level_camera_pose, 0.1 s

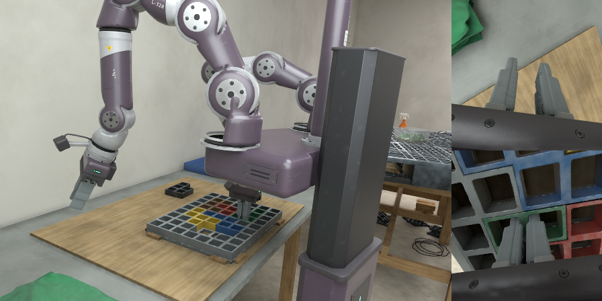R 92 460 1089, 0 100 -1, -87 0 49, 8. L -326 312 784, -42 91 4, -37 -22 90, 25. Base. Camera 496, 2 21 98, 100 -8 0
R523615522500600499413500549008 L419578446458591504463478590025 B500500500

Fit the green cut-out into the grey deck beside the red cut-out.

R523615522500600499413500549025
